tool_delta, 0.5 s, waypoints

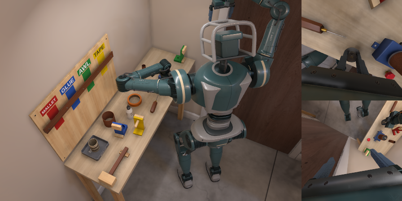R 360 917 1306, 0 100 0, -97 0 -23, 110. L 38 1358 1168, 1 100 1, 20 -1 98, 27. Base. Camera 1421, -4 79 61, 100 4 0

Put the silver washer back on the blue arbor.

R500500500 L501513384501499496485 B500500500
